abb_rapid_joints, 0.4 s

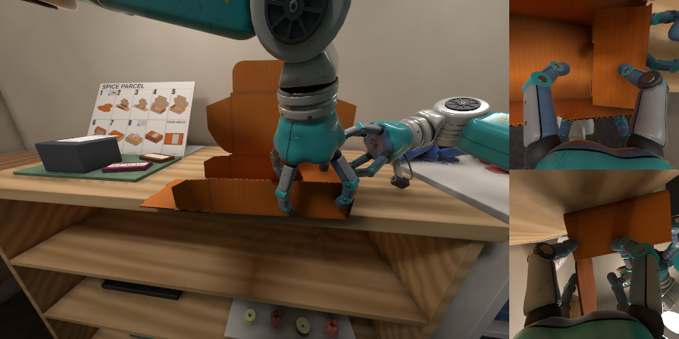R joints 43 35 -19 82 -69 77 82, 514 -124 76, -6 95 -30, -55 22 81, 66, tips 0 -40 123, 39 0 123, 0 39 124, -42 0 123. L joints 103 24 -88 106 -111 70 69, 425 -56 48, 40 -18 -90, 67 -62 42, 89, tips 0 51 123, 52 0 123, 0 -51 123, -52 0 123. Torso joints 331. Base. Camera 171 8 162, 94 8 -33, 9 -100 0
T_ROB_R: MoveAbsJ [43.0,35.0,-18.5,82.5,-68.9,76.9,82.2], vmax, fine, tool0;
T_ROB_R: g_MoveTo 65.7;
T_ROB_R: Set_thumb [0.0,-39.7,123.5];
T_ROB_R: Set_index [39.5,0.0,122.7];
T_ROB_R: Set_middle [0.0,39.4,123.5];
T_ROB_R: Set_ring [-42.2,0.0,123.5];
T_ROB_L: MoveAbsJ [103.0,24.0,-87.5,106.3,-110.9,69.8,68.8], vmax, fine, tool0;
T_ROB_L: g_MoveTo 88.8;
T_ROB_L: Set_thumb [0.0,51.1,123.3];
T_ROB_L: Set_index [51.6,0.0,123.5];
T_ROB_L: Set_middle [0.0,-51.2,123.3];
T_ROB_L: Set_ring [-51.5,0.0,123.4];
Set_torso [331.4];
Set_base [0.0,0.0,0.0];

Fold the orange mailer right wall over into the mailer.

T_ROB_R: MoveAbsJ [43.1,34.8,-18.8,82.9,-69.3,76.4,82.7], vmax, fine, tool0;
T_ROB_R: g_MoveTo 66.1;
T_ROB_R: Set_thumb [0.0,-39.9,123.5];
T_ROB_R: Set_index [39.6,0.0,123.0];
T_ROB_R: Set_middle [0.0,39.7,123.5];
T_ROB_R: Set_ring [-38.0,0.0,122.8];
T_ROB_L: MoveAbsJ [102.2,23.5,-87.8,104.8,-109.5,69.4,66.8], vmax, fine, tool0;
T_ROB_L: g_MoveTo 87.4;
T_ROB_L: Set_thumb [0.0,49.3,124.2];
T_ROB_L: Set_index [52.0,0.0,123.4];
T_ROB_L: Set_middle [0.0,-51.9,123.2];
T_ROB_L: Set_ring [-51.4,0.0,123.5];
Set_base [0.2,0.0,0.0];
